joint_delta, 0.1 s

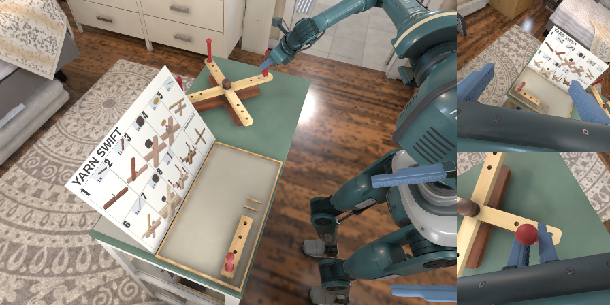R joints 55 90 -69 124 -132 69 79, 418 -453 131, 46 -32 -83, -56 -83 1, 14. L joints 41 90 21 141 -86 87 62, 335 298 463, 86 -9 -50, 1 -98 20, 110. Torso joints 445. Base. Camera 523 433 777, 1 -60 -80, -100 -5 2

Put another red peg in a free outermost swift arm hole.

R489532492501502464493486
